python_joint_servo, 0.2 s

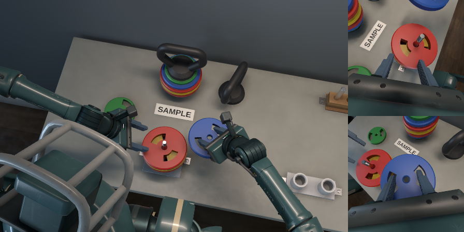R joints 80 93 -88 134 -87 45 -13, 377 -258 149, 41 49 -77, 77 -64 0, 49. L joints 97 25 -110 125 -118 38 38, 344 -68 119, 15 -61 -77, -97 -26 2, 56. Torso joints 389. Base. Camera -74 -231 1335, 38 7 -92, 19 -98 1
right.servo_j([1.393, 1.625, -1.536, 2.332, -1.516, 0.784, -0.230])
right.gripper.move(0.049)
left.servo_j([1.698, 0.442, -1.926, 2.177, -2.061, 0.655, 0.671])
left.gripper.move(0.056)
torso.move(0.389)
base.move(0.000, 0.000, 0.000)

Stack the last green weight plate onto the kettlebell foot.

right.servo_j([1.419, 1.560, -1.509, 2.374, -1.475, 0.824, -0.259])
right.gripper.move(0.039)
left.servo_j([1.815, 0.475, -2.062, 2.093, -1.699, 0.446, 0.208])
torso.move(0.390)
